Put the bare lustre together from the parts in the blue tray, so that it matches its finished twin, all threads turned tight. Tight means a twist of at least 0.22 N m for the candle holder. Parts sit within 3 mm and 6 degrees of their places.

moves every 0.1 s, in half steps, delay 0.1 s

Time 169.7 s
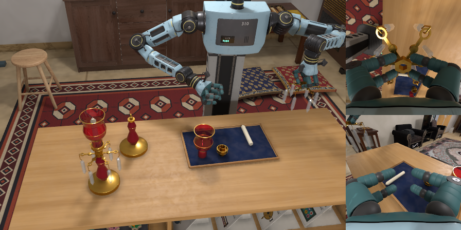C539 R555738568577526442441496420026t519479609i519521609m481521609r481479609e457710649 L653728581501600500530500404022t519519609i519481609m481481609r481519609e703690636

Li501505497m502505497r501496498
R496502500 Li501505497m501504497r501496498
Li501505497m501504497r501496497
Li501504498m501504498r501496498
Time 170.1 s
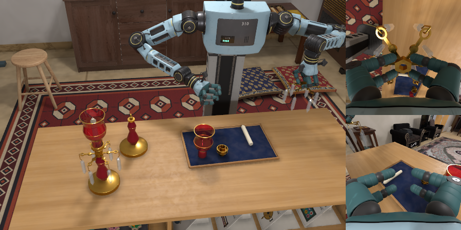C539 R553738567576527440439496421026t519479609i519521609m481521609r481479609e456709650 L653728581501600500530500404022t519519609i519481609m481481609r481519609e703690636

R500498502 Li501504498m501504498r501496498
R500492502e498488498 L500502504i501505497m501505497r501496498e500490500
R500484502e498478496 Li501505497m501505497r501496498e500480502
R500474502e498466496 Li501505497m501505497r501496498e502470504
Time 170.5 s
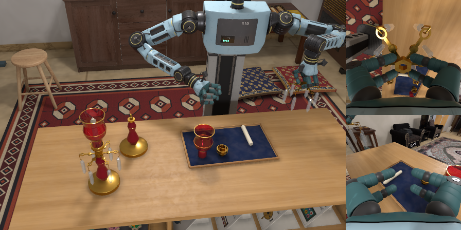C539 R553738567576527440439496421026t519479609i519521609m481521609r481479609e456709650 L653728581501600500530500404022t519519609i519481609m481481609r481519609e703690636

R498464502e498458498 Li501505497m501505497r501496498e502464504
R498456502e498452498 L500500502i501505497m501505497r501496498e500458504
R498452502e498448498 Li501505497m501505497r501496498e500456504
R500452502e498446498 Li501504497m501505497r501496498e500456504
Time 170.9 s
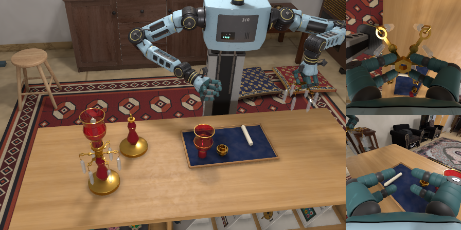C539 R553732567576527440439496421026t519479609i519521609m481521609r481479609e456703650 L653728581501600500529500404022t519519609i519481609m481481609r481519609e704685637

R500454502e500446498 Lt500498499i501504497m501505497r501496498e500456504
R500458502e500450498 L500498502i501504498m501505497r501496498e500458502
R500464502e500458498 Li501504498m501504497r501496498e500464502
R500474502e500468498 Li501504498m501504498r501496498
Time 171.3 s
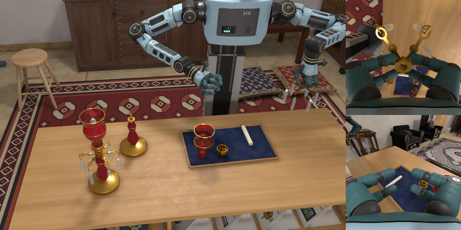C539 R553724567576527440439496421026t519479609i519521609m481521609r481479609e456695650 L653728581501600501529500404022t519519609i519481609m481481609r481519609e704678638

R498484502 Li501504497m501504497r501496497
Li501504497m501504497r501496497
Li501504497m501504497r501496497
Li501504498m501504498r501496498
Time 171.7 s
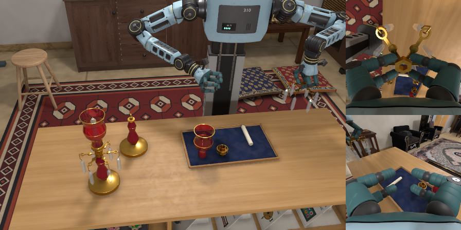C539 R553721567576527440439496421026t519479609i519521609m481521609r481479609e456691650 L653728581501600500530500404022t519519609i519481609m481481609r481519609e704675638

R500500502 Li501504498m501504498r501496498
Li501504498m501504498r501496498
Li501504498m501504498r501496498
Li501504498m501504498r501496498
Li501504498m501504498r501496498
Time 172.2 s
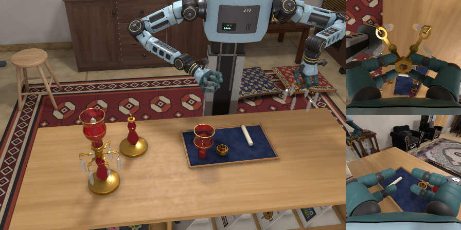C539 R553721567576527440439496421026t519479609i519521609m481521609r481479609e456691650 L653728581501600500530500404022t519519609i519481609m481481609r481519609e704675638

L502498504i502504498m501504498r501496498 B500499499
L506498504i502504498m501504498r501496498 B500498499
L508500506500498500500i502504498m501504497r501496497 B500497498
L510500506i502504498m501504497r501496497 B501497498
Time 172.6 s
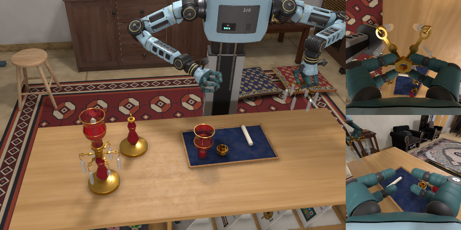C539 R553721567576527440439496421026t519479609i519521609m481521609r481479609e456691650 L653728581501600500529500404022t519519609i519481609m481481609r481519609e703675638

L514500506i502504498m501504497r501496497 B501496497
L516500507i502504498m501504498r501496498 B501495497
L520500509500498500500i502504498m501504498r501496498 B500494497
L520498511i502504498m501504498r501496498 B501494496
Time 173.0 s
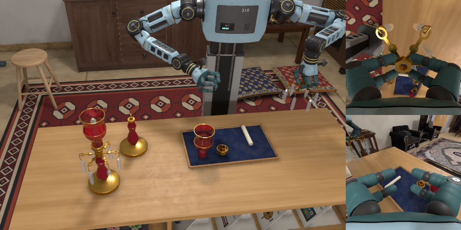C539 R550721567575527440438496421026t519479609i519521609m481521609r481479609e454691651 L653728581501600500529500404022t519519609i519481609m481481609r481519609e702673639

L524498511i502504498m501504498r501496498 B501493496
L526498511500498500500i502504498m501504498r501496498 B501493495
L528500511i502504498m501504498r501496498 B501492495
L532500513500496500500i502504498m501504498r501496498 B501491494
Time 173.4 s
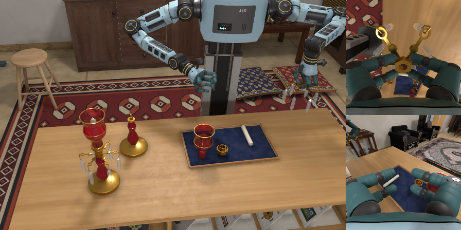C539 R546721567574527439437496422026t519479609i519521609m481521609r481479609e451691652 L653728581501600501529500404022t519519609i519481609m481481609r481519609e700670640

L534500513i502504498m501504498r501496498 B501490494
L534498513500496498500i502504498m501504498r501496498 B501490494
L537498515500496498500i502504498m501504498r501496498 B501490494
L539500515i502504498m501504498r501496498 B502489493
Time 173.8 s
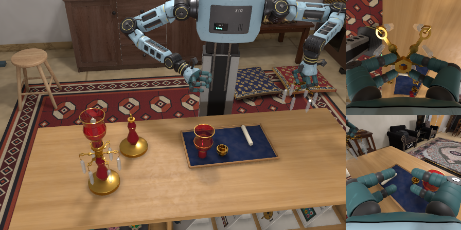C539 R540721567573527437436496423026t519479609i519521609m481521609r481479609e447691654 L652728581501600501529500404022t519519609i519481609m481481609r481519609e696665642

L543500516500496500500i502504498m501504498r501496498 B502488492
L543500516500496500500i502504498m501504498r501496498 B502488492
L545498518500496500500i502504498m501504498r501496498 B501487492
L547498520500496500500i502504498m501504498r501496498 B501487492
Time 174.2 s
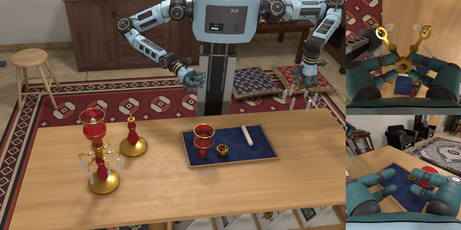C539 R532721567572527436434496425026t519479609i519521609m481521609r481479609e441691656 L652728580501600501529500404022t519519609i519481609m481481609r481519609e691660644

L549498520500496500500i502504498m501504498r501496498 B502486491
L551498520500494500500i502504497m501504497r501496497 B502486491
L553500518i502504497m501504497r501496497 B502485491
R498502500 L553500520500494498500i502504498m501504498r501496498 B502485490
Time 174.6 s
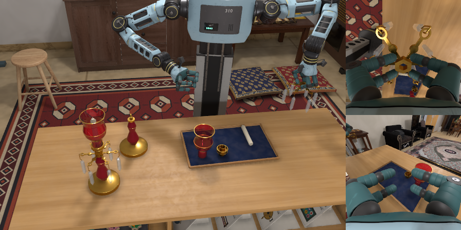C539 R524721568570527434432496427026t519479609i519521609m481521609r481479609e435691659 L652728580501600501529501404022t519519609i519481609m481481609r481519609e684654646

L555498522i502504498m501504497r501496497 B502484490
L557498522500494498500i502504498m501504498r501496498 B502484490
L559498522i502504498m501504498r501496498 B502484490
L559498522500494500500i502504498m501504498r501496498 B502484489
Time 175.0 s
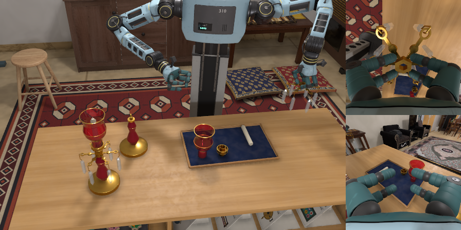C539 R514721569568527432430496429026t519479609i519521609m481521609r481479609e428691662 L652728580501600501529501404022t519519609i519481609m481481609r481519609e676649648

L561500522500494500500i502504498m501504498r501496498 B502483489
L561500522500494500500i502504498m501504497r501496497 B502483489
L563498522500494498500i502504498m501504497r501496497 B502483489
L563498522500494498500i502504498m501504498r501496498 B502483489
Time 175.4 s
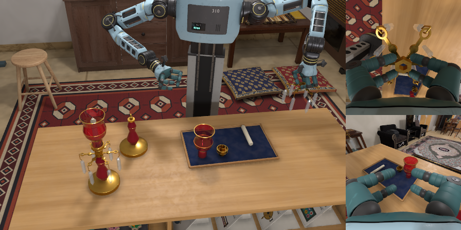C539 R504721570566527430428496431026t519479609i519521609m481521609r481479609e421691666 L652728580501600501529501404022t519519609i519481609m481481609r481519609e667645649

L565498524500494498500i502504498m501504498r501496498 B502482489
L565498524500494500500i502504498m501504498r501496498 B502482489
L565498524498494500500i502504498m501504498r501496498 B502482489
L565498524498494500500i502504498m501504498r501496498 B502482489
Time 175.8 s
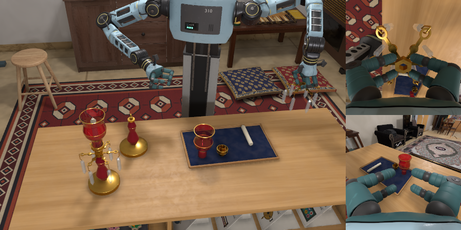C539 R493721572564527428426496433026t519479609i519521609m481521609r481479609e414691671 L652728580501600501529501404022t519519609i519481609m481481609r481519609e658642649

L565500524500494498500i502504498m501504498r501496498 B502482488
L567500524500494498500i502504498m501504498r501496498 B503482488
L565498524500494498500i502504498m501504498r501496498 B503482489
L565498524500494498500i502504498m501504498r501496498 B502482489
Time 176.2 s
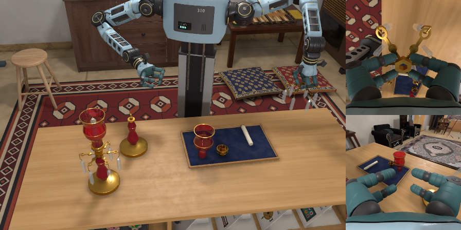C539 R482721574561527425423495436026t519479609i519521609m481521609r481479609e406691675 L652728580501600501528500404022t519519609i519481609m481481609r481519609e648641648

L565498524500494500500i502504498m501504498r501496498 B502482488
L567498526500494500500i502504498m501504498r501496498 B502482488
L565498524500494500500i502504498m501504498r501496498 B502482489
L565500522500494498500i502504497m501504497r501496497e502506512 B502482489
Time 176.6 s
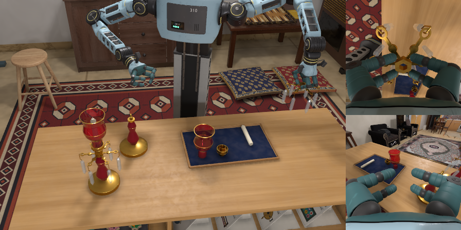C539 R471721576558527423421496438026t519479609i519521609m481521609r481479609e399691680 L652728580500600501529501404022t519519609i519481609m481481609r481519609e639641647

L565500522500494498500i502504497m501504497r501496497 B502482489
L563500522500494498500i502504497m501504497r501496497 B502483489
L563498524500494498500t500497498i502504498m501504498r501496498 B502483489
L561498522i502504498m501504498r501496498 B502483489
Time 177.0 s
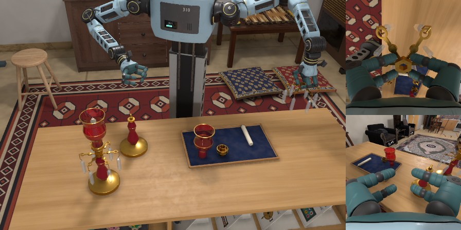C539 R461721579556527422419496441026t519479609i519521609m481521609r481479609e392691685 L652728580501600501528501404022t519519609i519481609m481481609r481519609e632642646

L561498522500494498500i502504498m501504498r501496498 B502483490
L559498522i502504498m501504498r501496498 B502484490
L557498522500494500500i502504498m501504498r501496498 B502484490
L557500520i502504498m501504498r501496498 B502485490
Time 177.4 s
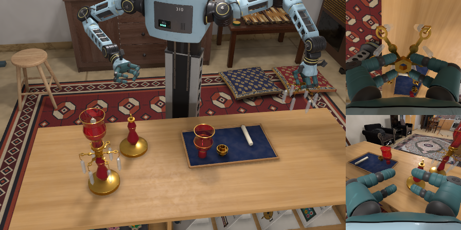C539 R451721582554527420418496443026t519479609i519521609m481521609r481479609e385691690 L652728579501600501528501404022t519519609i519481609m481481609r481519609e624643643

L555498520500494500500i502504498m501504498r501496498 B502485490
L553498520i502504498m501504498r501496498 B502485491
L553498520498494498500i502504497m501505497r501496498 B502486491
L549498520i502504498m501505497r501496498 B502487491
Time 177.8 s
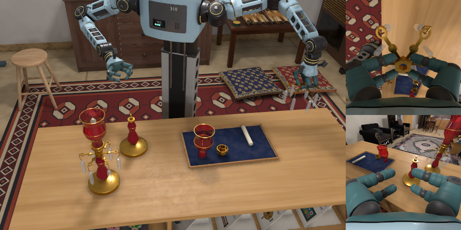C539 R443721585551527418416495446026t519479609i519521609m481521609r481479609e379691695 L653728579500600501528501404022t519519609i519481609m481481609r481519609e617645640

L549500520500496498500i502504498m501505497r501496498 B502487491
L549500518500496498500i502504498m501505497r501496498 B502487492
L545498518500496498500i502504498m501505497r501496498 B501487492
L543498516500496498500i502504498m501505497r501496498 B501488493
